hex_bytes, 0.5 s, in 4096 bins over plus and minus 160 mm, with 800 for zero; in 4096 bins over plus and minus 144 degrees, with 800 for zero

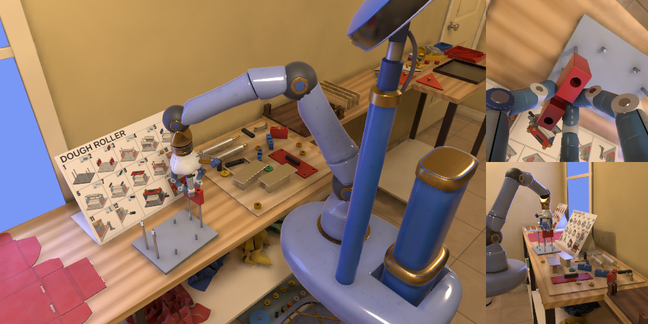R -162 751 913, 6 100 5, -68 8 -73, 12, tips 0 -20 146, 7 9 142, -7 9 142. Base. Camera 909, 0 58 82, 100 1 0

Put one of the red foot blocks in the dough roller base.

7FA810872800800800FFF8007F380D8098058017EF80A805800800800
